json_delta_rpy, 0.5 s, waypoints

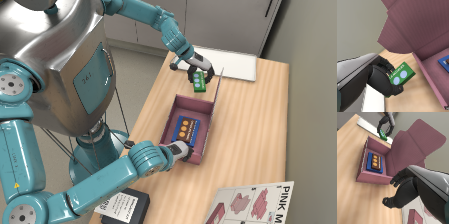R 491 -185 119, 1 1 -100, 56 83 2, 45, tips 15 17 124, 21 76 125, 4 77 125. L 484 195 111, 1 2 -100, -96 -28 -1, 42, tips 16 -17 124, 21 -74 125, 4 -74 125. Base. Camera 568 -504 848, -17 56 -81, 96 29 0

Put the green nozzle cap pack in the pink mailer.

{"right": {"position": {"x": -0.2, "y": 0.1, "z": 0.2}, "rotation": {"roll": 0.1, "pitch": 0.0, "yaw": 0.0}, "thumb": {"thumb_x": 0.3, "thumb_y": -0.2, "thumb_z": -0.1}, "index": {"index_x": 0.0, "index_y": -0.1, "index_z": 0.0}, "middle": {"middle_x": 0.0, "middle_y": 0.2, "middle_z": -0.1}}, "left": {"position": {"x": 1.4, "y": -172.8, "z": -6.8}, "rotation": {"roll": -0.2, "pitch": 0.0, "yaw": -13.6}, "grip": 0.28, "thumb": {"thumb_x": 0.8, "thumb_y": -10.8, "thumb_z": -1.7}, "index": {"index_x": -0.3, "index_y": 7.2, "index_z": -1.3}, "middle": {"middle_x": 0.1, "middle_y": 4.0, "middle_z": -0.9}}}
